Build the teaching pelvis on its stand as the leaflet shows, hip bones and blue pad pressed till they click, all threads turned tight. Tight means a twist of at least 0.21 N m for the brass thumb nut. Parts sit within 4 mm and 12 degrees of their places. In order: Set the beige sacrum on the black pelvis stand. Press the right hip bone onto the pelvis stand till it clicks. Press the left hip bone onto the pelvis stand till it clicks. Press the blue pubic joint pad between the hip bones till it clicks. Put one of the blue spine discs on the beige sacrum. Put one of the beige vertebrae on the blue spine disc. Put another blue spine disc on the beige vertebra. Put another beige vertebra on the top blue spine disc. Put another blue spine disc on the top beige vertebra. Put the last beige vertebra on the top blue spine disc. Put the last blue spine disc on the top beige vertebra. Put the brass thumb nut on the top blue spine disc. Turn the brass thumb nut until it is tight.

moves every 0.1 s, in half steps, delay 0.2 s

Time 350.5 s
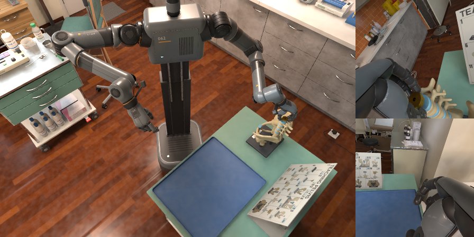C555 R466729400543589517526506404028t517516608i527577609m506543574r487540567e368673472 L633772434503600498400503505026t517474623i525433625m506432625r487460567e598732527

L498500501500504500500t500499500i500503499
L498500501500512500500t500494498i500505498m500503498r500500498
L498502501500538500500t501490497i499508497m500505497r500500497
L498502501498574501500t501489497i499508498
L500500503500598503500m500505498r500500497
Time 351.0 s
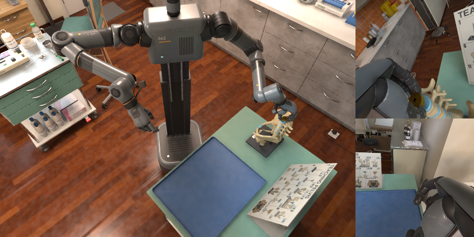C555 R466729400543589517526506404028t517516608i527577609m506543574r487540567e368673472 L634772433503600498401504513022t517473623i525435625m506435625r487460566e599730531

L500500503498608501500m500505499r500500497e526416572
L500502503498604501500t500490498
L500502503498596501500r500500497
L501502502498588501500
L501502502498576501500
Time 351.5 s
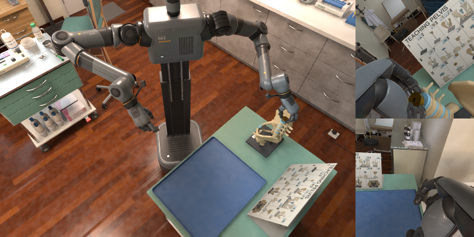C555 R466728400543589517526506404028t517516608i527577609m506543574r487540567e368673472 L633772434502600496449504586020t518472623i525435625m506435624r487460561e607708545

L501502502501564502500r500499497e530416464
L503502500501558502500e516470469
L503502500501562502500e504528476
L501502502500572500500
L500502500500582503500r500499499
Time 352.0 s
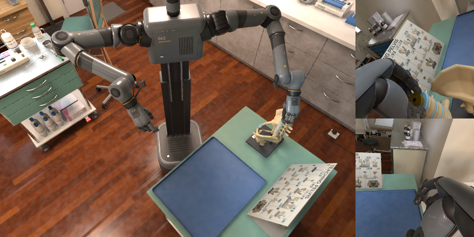C555 R465729400543589517526506404028t517516608i527577609m506543574r487540567e368673472 L634772434500600495511505599021t518472623i525435625m506436624r487459557e613694538

L502500499500592503500
L502500499500602503500
L500500497500608500500
L502500496500606500500
L502498499501572502500
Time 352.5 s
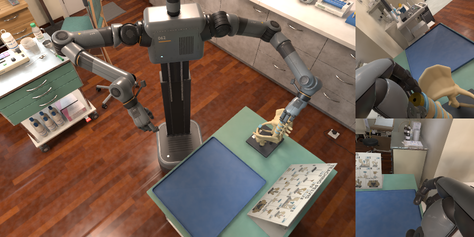C555 R466728400543589517526506404028t517516608i527577609m506543574r487540567e368673472 L634772434497600496581505559021t518473624i525435625m506436625r486458556e614707518

L502498499503528500500
L500498500502506499500t498489497m500503499
hold
Lt499491498i500506499m500502499
L502498499502498499500t501496499i500502499m500502499
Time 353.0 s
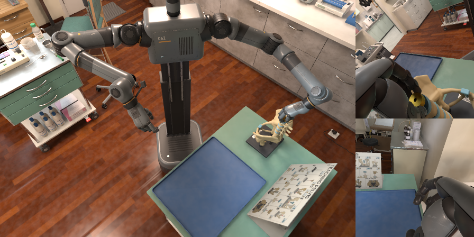C555 R466728400543589517526506404028t517516608i527577609m506543574r487540567e368673472 L634772434496600497598505520020t517472623i525435625m506436625r486458556e614709508

L502498499502494499500t501501500i500499500m500501500
L500498500500482500500t501502500m500499500
L500498500500468500500t501502500i500499500
L498500501500442500500t500502500i500498500m500498500e506484563
L498502501500418500500t500504500i500495500m500495500r500500501
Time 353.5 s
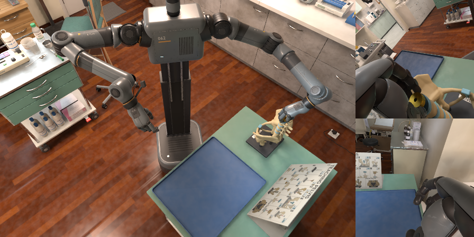C555 R465729400543589517526506404028t517516608i527577609m506543574r487540567e368673472 L634772433496600498596504529024t518475624i525433625m506435625r486458556e614708512

L498502504502404499500t500505500i501494500m500493500r500501505
L497500505500402497500t499504500
L497500503499412498500i500498500r500501505
L498500501497424500500t499500500r500501505e500436547
L500502500499432498500t500499500r500501505
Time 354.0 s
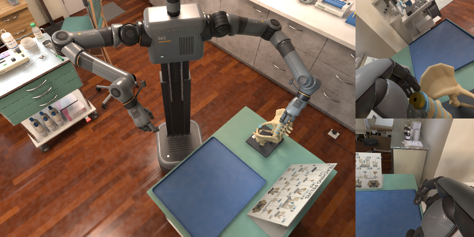C555 R466728400543589517526506404028t517516608i527577609m506543574r487540567e368673472 L634772434499600497547504588036t517480624i526427625m506428625r487459561e613699534

L499502498500440500500e502444514
L496502498500446500500r500500502e492500525
L496502501499448498500e481552539
L497500503499446498500
L498500501499430498500
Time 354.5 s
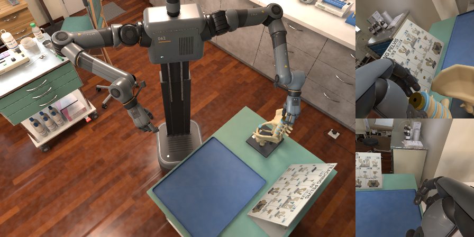C555 R466729400543589517526506404028t517516608i527577609m506543574r487540567e368673472 L633772434500600496491504600035t517479624i526427625m506428625r487460566e612693542

L499500498499412498500
L499500496499402498500
L499500496500398497500
L499500496502400499500
L499500498502404499500e483564420
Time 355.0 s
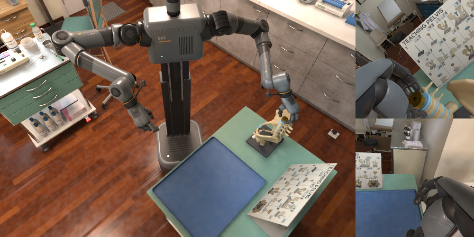C555 R466728400543589517526506404028t517516608i527577609m506543574r487540567e368673472 L634772434502600496425504566035t517479624i526427625m506428625r487460567e602721541

L499500498502428499500
L500500500503454500500
L498502501503476500500
hold
hold
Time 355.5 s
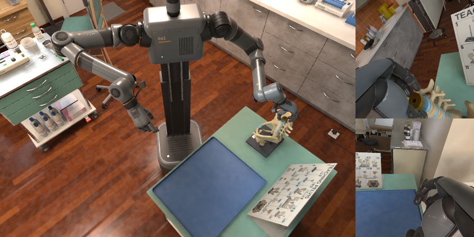C555 R466729400543589517526506404028t517516608i527577609m506543574r487540567e368673472 L634772433503600497400503505035t517479624i526427625m506428625r487460567e599732527

hold
Lt500498500i500504500m500503500
L501500502503500500500t500495500i499507500m500505500
Lm500505500
Lt500496500i499507499m500505500
